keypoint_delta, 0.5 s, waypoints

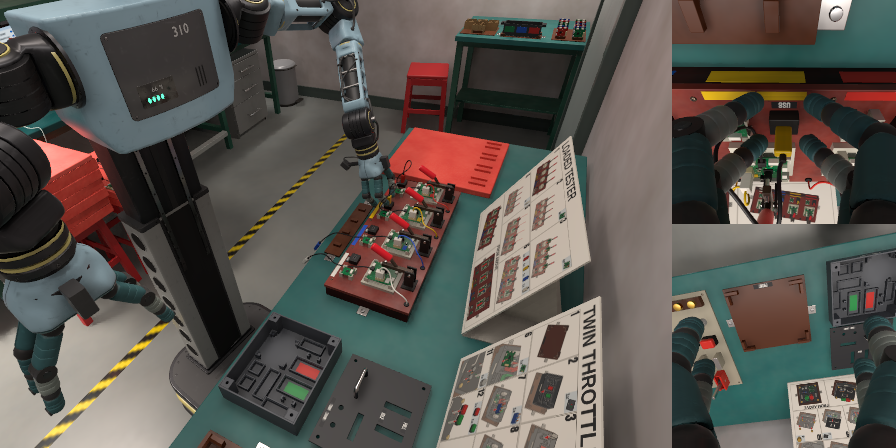R -275 368 250, 0 100 0, 59 0 81, 112, tips 19 -66 131, 19 66 131, -19 66 131, -19 -66 131. L 98 644 884, 29 95 -14, 45 0 89, 28, tips 18 22 131, 19 -22 131, -19 -21 131, -19 20 131. Base. Camera 707, -3 64 77, 100 5 0

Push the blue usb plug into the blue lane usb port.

R500500500 L447486501489505510485505502t500500500i500500500m500499500r500501500 B500500500
